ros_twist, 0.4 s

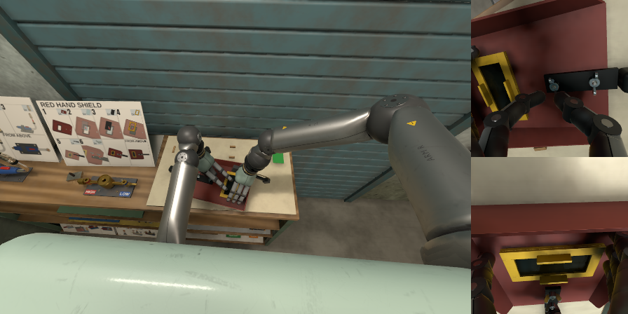R 452 23 34, -1 30 -95, -99 10 4, 126, tips 0 -76 145, 23 74 147, 0 74 147, -23 74 147. L 468 144 68, -8 -16 -98, 44 88 -18, 9, tips 0 14 145, 23 -101 130, 0 -12 147, -23 -98 134. Base. Head 4 57. Camera 122 5 770, 54 4 -84, 8 -100 0

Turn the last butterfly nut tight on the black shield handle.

right_twist: {linear: {x: 0.000, y: 0.000, z: 0.007}, angular: {x: 0.00, y: 0.00, z: 0.00}}
right_gripper: {position: 0.117}
right_thumb: {thumb_x: 0.000, thumb_y: 0.000, thumb_z: 0.000}
right_index: {index_x: 0.000, index_y: -0.002, index_z: 0.000}
right_middle: {middle_x: 0.000, middle_y: 0.000, middle_z: 0.000}
right_ring: {ring_x: 0.000, ring_y: 0.000, ring_z: 0.000}
left_twist: {linear: {x: 0.000, y: 0.005, z: 0.007}, angular: {x: 0.01, y: -0.03, z: 0.00}}
left_gripper: {position: 0.012}
left_thumb: {thumb_x: 0.000, thumb_y: 0.004, thumb_z: -0.001}
left_index: {index_x: 0.000, index_y: -0.004, index_z: -0.002}
left_middle: {middle_x: 0.000, middle_y: -0.006, middle_z: 0.000}
left_ring: {ring_x: 0.000, ring_y: -0.005, ring_z: -0.004}
cmd_vel: {linear: {x: 0.000, y: 0.000}, angular: {z: 0.000}}
head: {pan: 0.00, tilt: 0.00}
